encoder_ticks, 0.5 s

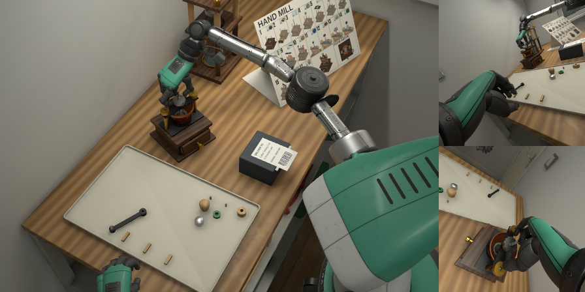R joints 119 53 -96 43 125 -86 -64, 622 -429 1016, 1 -1 -100, 56 83 0, 23, tips 16 20 106, 17 73 108, 6 44 74, -10 41 66, -21 39 60. L joints 67 48 -43 94 115 -57 -35, 565 85 967, 1 -55 -83, -41 76 -51, 16, tips 15 -32 124, 21 -62 125, 4 -62 125, -13 -63 122, -28 -65 109. Torso joints 175. Base. Camera 256 473 2004, 16 -61 -78, -97 -25 -1
3402,2651,959,2539,3465,1073,1319,23,16,20,106,17,73,108,6,44,74,-10,41,66,-21,39,60,2806,2594,1554,3120,3353,1400,1650,16,15,-32,124,21,-62,125,4,-62,125,-13,-63,122,-28,-65,109,175,0,0,2048

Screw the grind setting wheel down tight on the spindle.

3404,2647,957,2531,3469,1067,1308,21,17,18,106,17,64,108,6,44,74,-10,41,66,-21,39,60,2807,2594,1555,3120,3353,1399,1651,16,15,-31,124,21,-62,125,4,-63,125,-13,-63,122,-28,-64,109,174,0,0,2048
